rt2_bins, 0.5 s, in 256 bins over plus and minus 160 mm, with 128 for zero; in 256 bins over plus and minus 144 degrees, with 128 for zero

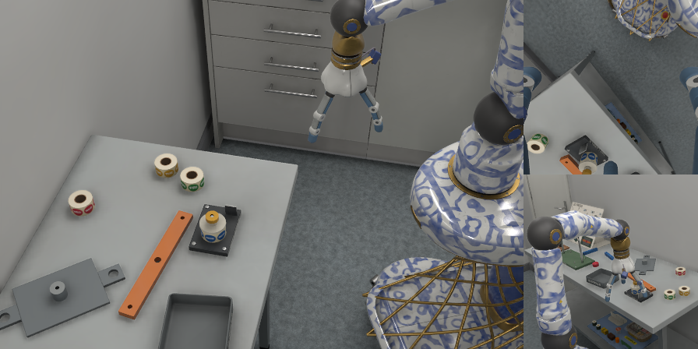R 387 -79 204, 0 0 -100, 0 100 0, 142, tips 0 -82 147, 71 41 147, -71 41 147. Base. Camera 765 926 1152, -14 -67 -73, -98 21 -1

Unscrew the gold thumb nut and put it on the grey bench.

0 128 128 128 128 128 128 0 128 128 128 128 128 128 128 128 128 200 178 118
